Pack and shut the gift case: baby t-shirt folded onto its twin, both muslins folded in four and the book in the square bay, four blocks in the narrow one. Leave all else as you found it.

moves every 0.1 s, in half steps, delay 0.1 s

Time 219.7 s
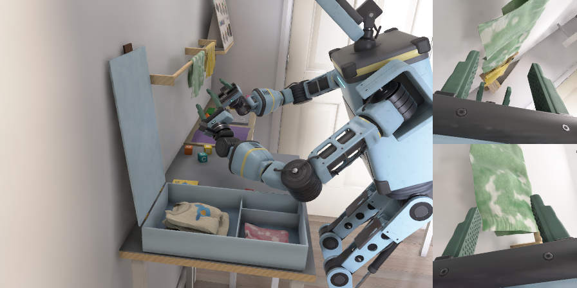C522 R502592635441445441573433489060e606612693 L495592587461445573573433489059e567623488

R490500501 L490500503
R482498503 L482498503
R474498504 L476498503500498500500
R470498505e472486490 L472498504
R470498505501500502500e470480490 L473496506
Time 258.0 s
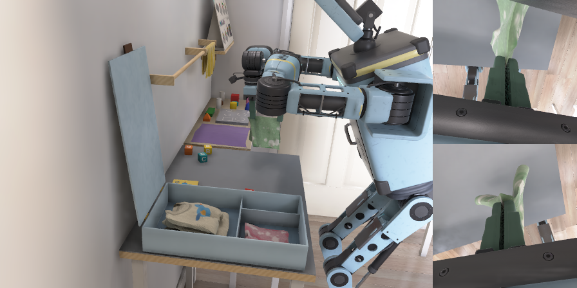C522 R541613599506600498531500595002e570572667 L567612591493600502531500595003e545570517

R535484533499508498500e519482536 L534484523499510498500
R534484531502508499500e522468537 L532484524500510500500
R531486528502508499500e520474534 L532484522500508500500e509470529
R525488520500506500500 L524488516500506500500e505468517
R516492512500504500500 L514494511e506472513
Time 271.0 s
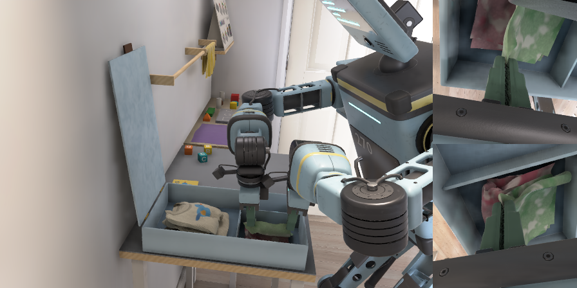C522 R529643461509599508514490599002e538584532 L556642457495599511514490598003e569580375

R495520474504500500500 L497518472506500500500
R498524478504500500500 L498524478506500500500
R498526484504500500500 L498528484504498500500e516508484
R498530492 L498530492
R498530496 L498530498500500500500
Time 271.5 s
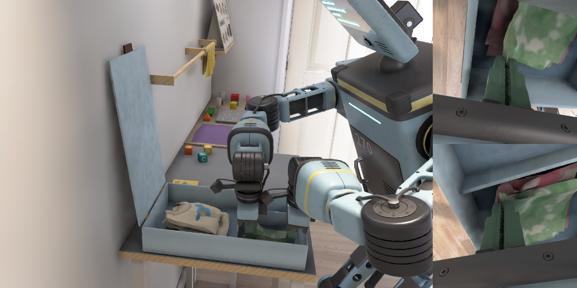C522 R528650456509599512514487598002e541587524 L555649452495599515514486598003e575583370

R500522500 L500522500
R502514502 L500514500
R500506500
R500502500502500500500
hold
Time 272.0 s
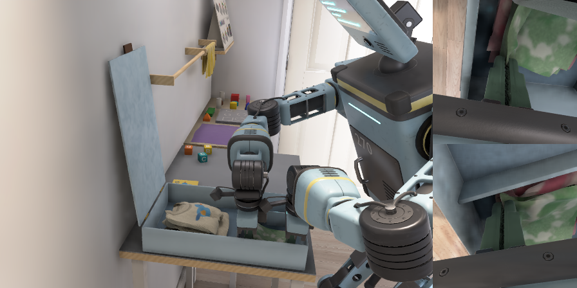C522 R528654456509599512514487598002e542589523 L555653452495599515514486598003e575585370

hold
R498500500500500500510 L500502500500500500508
R498500500500500500509
R500500500
hold
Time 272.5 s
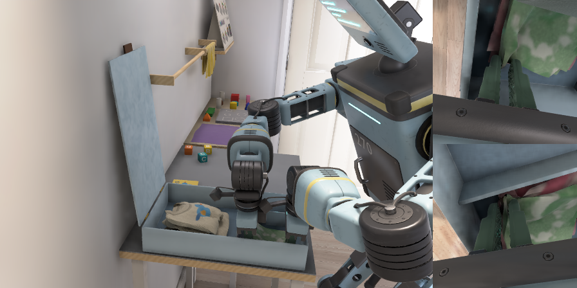C522 R528654456509599513514486598011e542589523 L555653452495599515514486598011e575585370

R500500500500500500507 L500500500500500500507
hold
hold
hold
hold
hold
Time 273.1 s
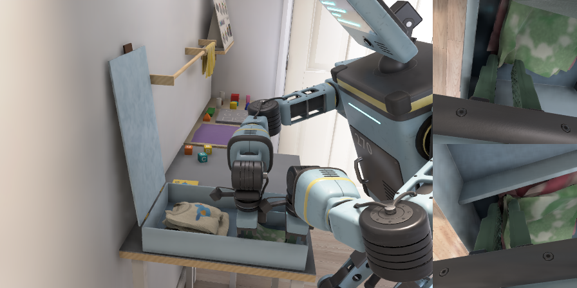C522 R528654456509599513514486598018e542589523 L555653452495599515514486598018e575585370

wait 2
L500498500
R500494500 L500492500
R500486500 L500486500
R500474500498500500500 L500474500
R500464502 L500464500498500500500
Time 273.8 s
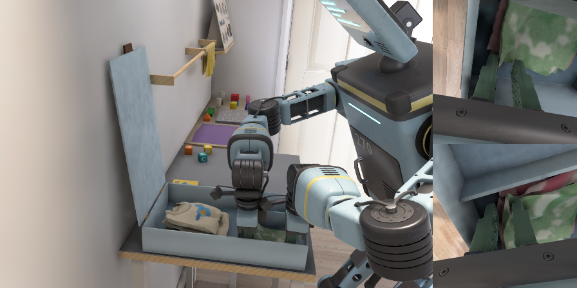C522 R528652456509599513514486598018e542588523 L555651452495599515514486598018e575584370

R500458502498500500500 L500458502
R500458500 L500458502498500500500
R500458500498500502500 L500458500496500500500
R500460500 L500462500
R498470500498500500500 L500472500
